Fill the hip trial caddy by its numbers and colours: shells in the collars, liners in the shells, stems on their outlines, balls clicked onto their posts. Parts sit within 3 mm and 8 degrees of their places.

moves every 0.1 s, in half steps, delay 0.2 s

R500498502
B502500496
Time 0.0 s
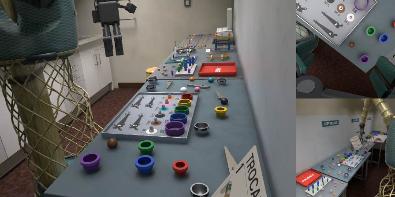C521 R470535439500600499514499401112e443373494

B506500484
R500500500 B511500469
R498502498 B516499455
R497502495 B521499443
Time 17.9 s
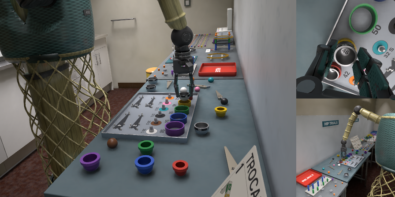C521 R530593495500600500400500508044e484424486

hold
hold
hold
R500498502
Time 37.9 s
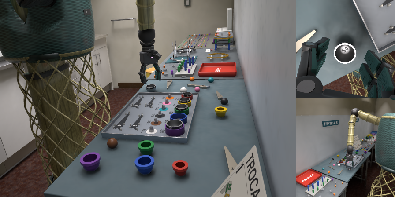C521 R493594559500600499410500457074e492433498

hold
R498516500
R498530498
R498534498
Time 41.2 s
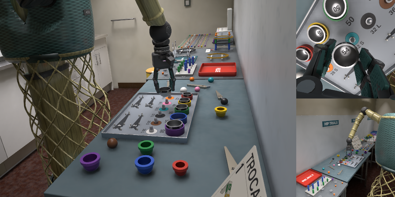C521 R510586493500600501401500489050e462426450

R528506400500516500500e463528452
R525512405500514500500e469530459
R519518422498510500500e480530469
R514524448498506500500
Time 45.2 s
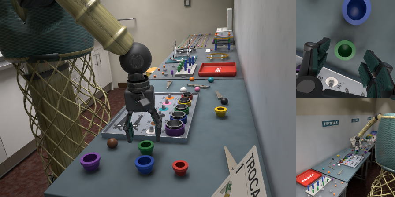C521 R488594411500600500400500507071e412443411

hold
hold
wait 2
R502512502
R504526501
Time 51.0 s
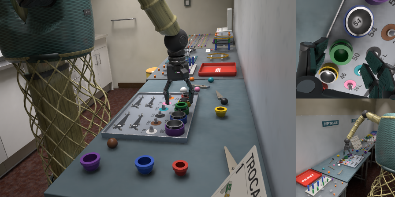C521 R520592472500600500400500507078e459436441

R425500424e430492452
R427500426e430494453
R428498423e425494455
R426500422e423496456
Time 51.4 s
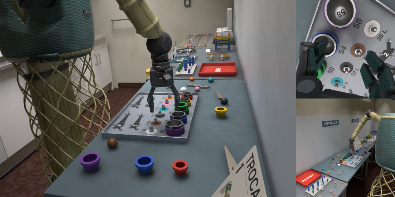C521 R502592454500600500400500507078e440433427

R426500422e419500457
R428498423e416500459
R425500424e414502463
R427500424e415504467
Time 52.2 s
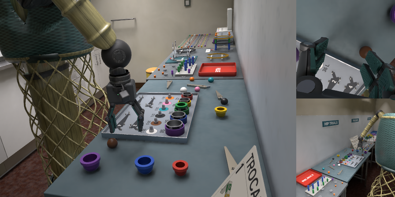C521 R472592422500600500400500507078e406434412

R429502427e418512484
R436504432e427512488
R453508450e449512492
R468512465e471514494
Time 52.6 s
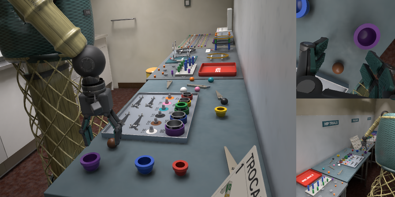C521 R454593404500600501400500507078e382437406

R485508483
hold
hold
hold
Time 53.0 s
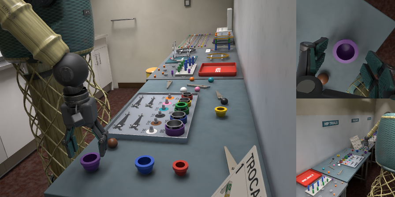C521 R448595397500600500400500507078e378439406

hold
hold
R501498504
hold
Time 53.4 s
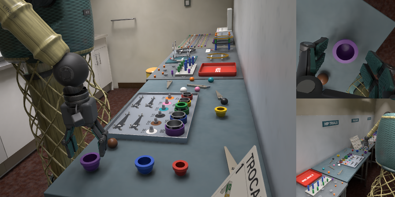C521 R448595397500600500400500507078e378439406

hold
hold
R500512500
R500522500
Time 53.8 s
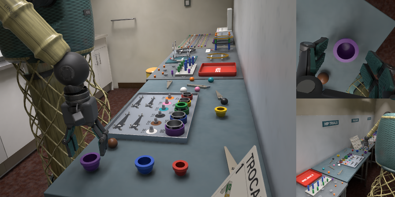C521 R448594397500600500400500507078e378439406

R500524500
R502518500e505518495
R500510500e498508498
Re500502500
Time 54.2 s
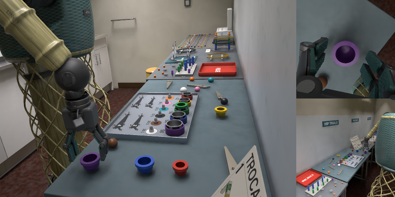C521 R448598397500600500400500507078e381442405

hold
hold
R499498504500500500460
R499498504500500500460
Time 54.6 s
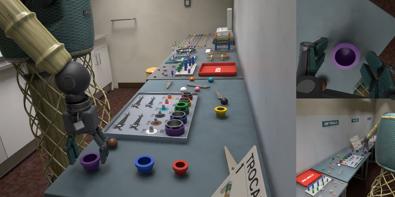C521 R448600397500600500400500507078e381443405

R500498502500500500460
R500500500500500500460
R500496500500500500490
R502478502500500500490
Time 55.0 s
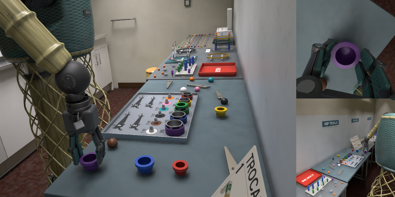C521 R448600397500600500400500507054e380443405

R505458505500500500490e487474506
R525440519e496462509
R548434534e518460514
R568450546e548464516
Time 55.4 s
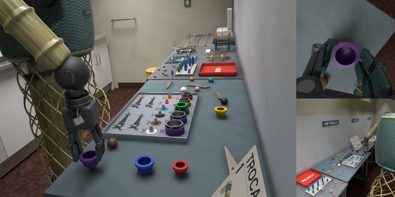C521 R449594397500600500400500507054e379438406

R583470555e569480514
R586486560e579492514
R586494558e581500514
R586496558e582502516
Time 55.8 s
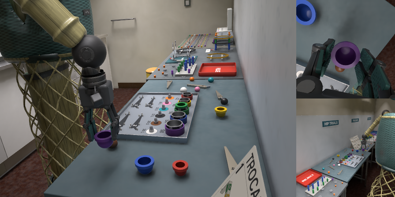C521 R465585407500600500400500507054e393432410

R585498555e584502521
R585502554e585502525
R585500555e582504528
R587498556e580504530
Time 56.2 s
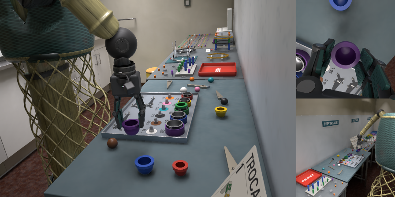C521 R481584418499600500400499507054e408432413

R584498557e577508532
R581500555e573510531
R574506549e569512532
R558510536e552514525
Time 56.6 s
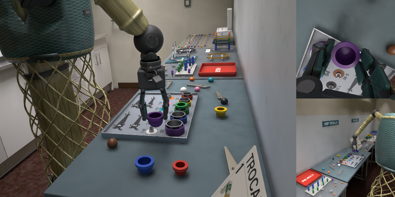C521 R500585430499600500400499507054e426433420

R538512526e534514515
R518506514e513508505
hold
hold
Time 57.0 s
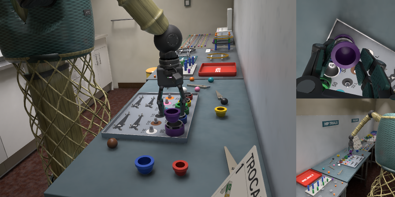C521 R513587438500600500400500507054e439436425

hold
hold
hold
R498498500
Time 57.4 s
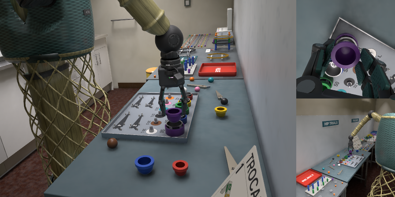C521 R513587439500600500400500507054e438436425

R498500498
hold
hold
hold
R500520502
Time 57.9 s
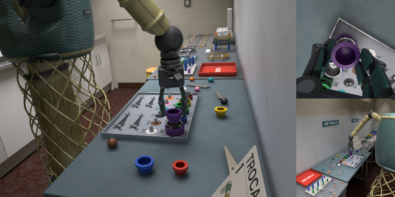C521 R513587438500600500400500507054e438436425

R499542504
R500548502e522530504
R502536500e516522503
R500518502e506514499
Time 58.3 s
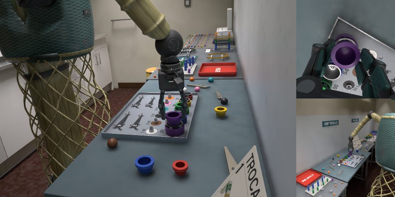C521 R513593438500600500400500507054e442440426

hold
hold
hold
R500502500500500500520
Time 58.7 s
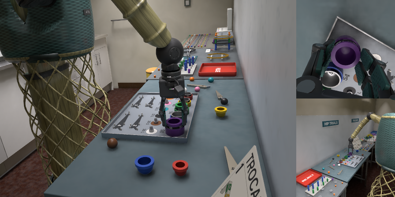C521 R513596438500600500400500507054e442442426

hold
hold
hold
hold
hold
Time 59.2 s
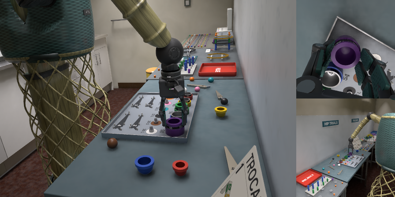C521 R513596438500600500400500507054e442442425

hold
hold
R500494502
R498480498
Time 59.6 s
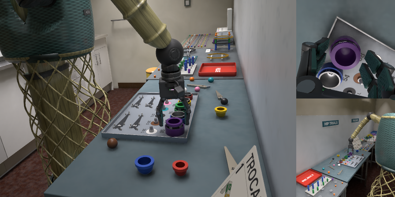C521 R513597438500600500400500507075e442442426

R494468489
R479468461e456486477
R465478432e440496466
R457490416e432508460
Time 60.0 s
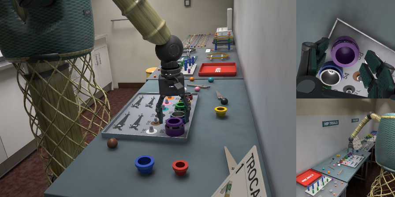C521 R512592436500600500400500507074e437439423

R456496412e434512463
R456500412e436516465
R456500414e441516470
R455500416e442516472
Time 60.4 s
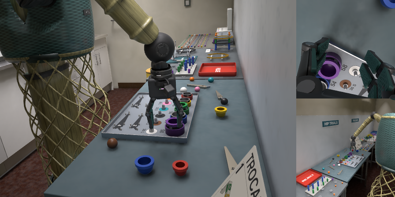C521 R503590418500600501400500507074e423441415

R457502416e444518475
R459506420e451522478
R461510427e459522482
R474514446e474522487
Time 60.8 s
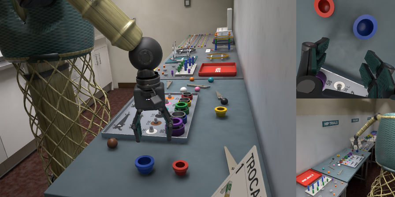C521 R495591402500600501400500507074e413444411

R484516468e491516494
R493510486e500510498
Re500500500
hold
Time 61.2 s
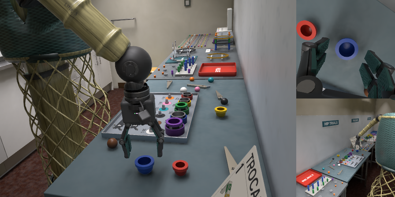C521 R488594389500600501400500507074e407449408

hold
hold
hold
R502500502
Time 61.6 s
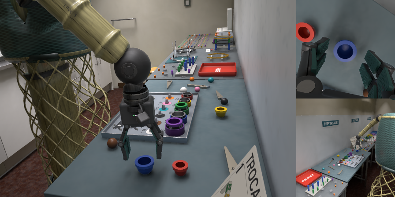C521 R488594389500600500400500507074e407449408

R504498503
R502498502
hold
hold
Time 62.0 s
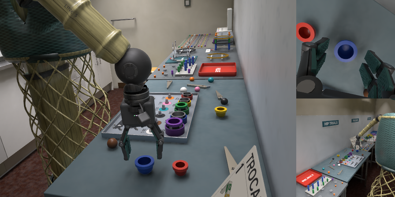C521 R488594389500600500400500507075e407449408

hold
R500512502
R499526504
R500528502
R500522500e506516499
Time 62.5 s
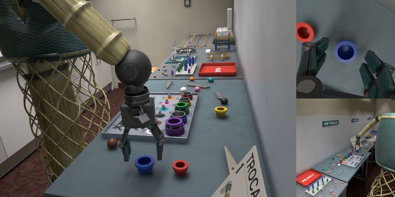C521 R488596389500600500400500507074e408450408

R500510502e500512498
hold
R500498502
hold
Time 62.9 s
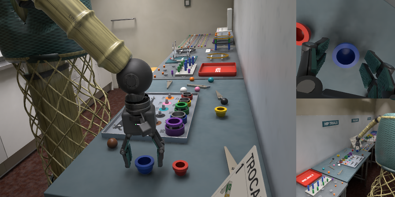C521 R488600389500600500400500507075e409453408

hold
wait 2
R498498502
hold
hold
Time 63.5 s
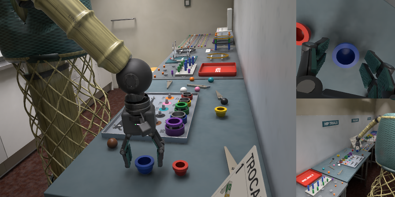C521 R488600389500600500400500507075e409453408

hold
R500498502500500500460
R500498502500500500460
R500498502500500500460
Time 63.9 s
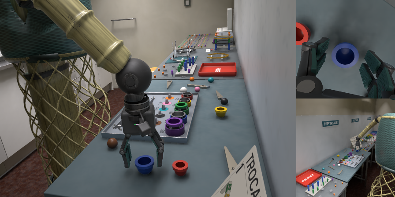C521 R488600389500600500400500507074e409453408

R500498502500500500460
R502498500500500500490
R502498500500500500490
R500486502498500500490
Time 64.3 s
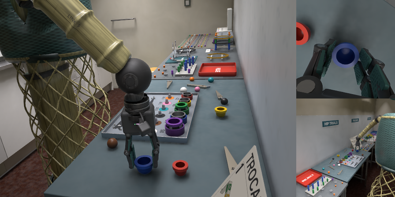C521 R488600389500600500400500507051e409453408

R499466504
R504442513
R512422531e481454504
R524424554e494454509
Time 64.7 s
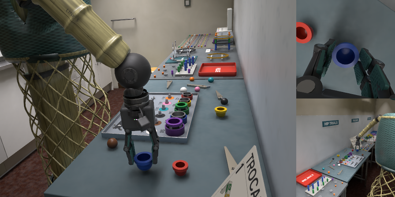C521 R488594390501600500400501507051e407448408

R534444576e521454518
R541468592502500502500e544460525
R544484596e556470527
R544494598e560478528
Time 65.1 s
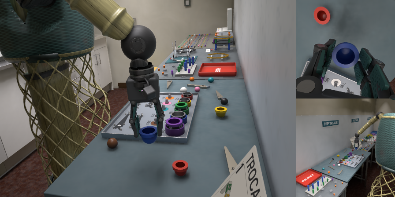C521 R494582402501600499400501507051e407440410

R542498598e563482531
R541500600e565484533
R544498598e566484537
R544500598e568486540
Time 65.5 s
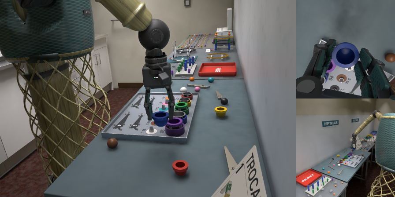C521 R504581425500600500400500507051e424433419

R544502598e569490542
R540510596e571496545
R539516589e569504544
R531524569e556510536
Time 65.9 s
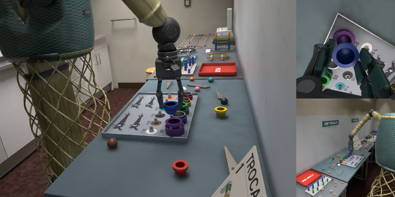C521 R513581444500600500400500507051e436431426

R520528545e542516525
R510524522e522516511
R503512507
hold
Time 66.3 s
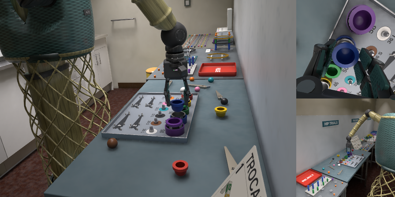C521 R519587457500600500400500507051e450434434

hold
hold
R500520500
R498542500
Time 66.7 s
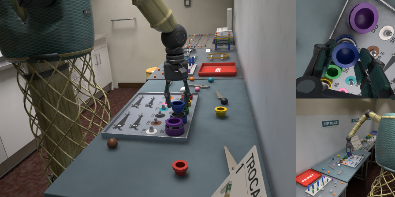C521 R519588457500600500400500507051e450434434

R498546500e520530504
R502534500e514524503
R500518500e508514502
Re502502500
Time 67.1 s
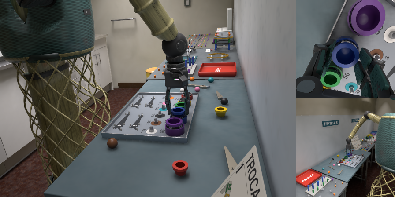C521 R519596457500600500400500507051e453438435

hold
R500500502
R500500502500500500513
hold
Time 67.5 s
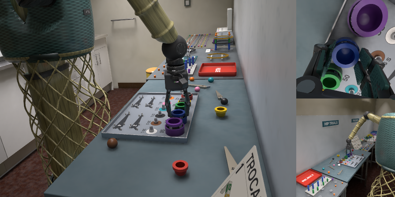C521 R519597457500600500400500507051e454440435

hold
hold
R500496500
R499478494
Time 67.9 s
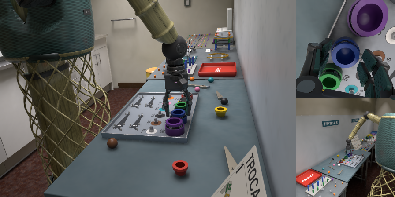C521 R519597457500600500400500507064e454440435

R497462483e474480487
R496464448e455490469
R492478415e445506457
R492488396e440518452
